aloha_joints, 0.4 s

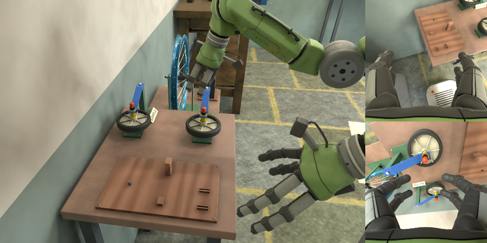R joints 9 -31 80 70 45 -128 -41, 500 -265 945, 30 -6 -95, 21 98 0, 59, tips 18 -37 138, 18 38 139, -18 38 139, -18 -38 138. L joints -14 -68 37 141 21 -76 107, 341 134 957, 69 -17 -70, -28 -96 -5, 126, tips 18 74 147, 18 -74 147, -18 -74 147, -18 74 147. Torso joints 705. Base. Camera 420 490 1333, 14 -82 -56, -99 -17 -1
[-0.239, -1.178, 0.642, 2.454, 0.375, -1.327, 1.873, 1.00, 0.018, 0.074, 0.147, 0.018, -0.074, 0.147, -0.018, -0.074, 0.147, -0.018, 0.074, 0.147, 0.151, -0.535, 1.404, 1.220, 0.780, -2.229, -0.719, 0.47, 0.018, -0.037, 0.138, 0.018, 0.038, 0.139, -0.018, 0.038, 0.139, -0.018, -0.038, 0.138, 0.705, 0.000, 0.000, 0.000]

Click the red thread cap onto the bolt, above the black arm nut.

[-0.239, -1.178, 0.642, 2.454, 0.375, -1.327, 1.873, 1.00, 0.018, 0.074, 0.147, 0.018, -0.074, 0.147, -0.018, -0.074, 0.147, -0.018, 0.074, 0.147, 0.151, -0.536, 1.441, 1.204, 0.805, -2.267, -0.695, 0.48, 0.018, -0.038, 0.139, 0.018, 0.038, 0.139, -0.018, 0.038, 0.139, -0.018, -0.038, 0.138, 0.705, 0.000, 0.000, 0.000]
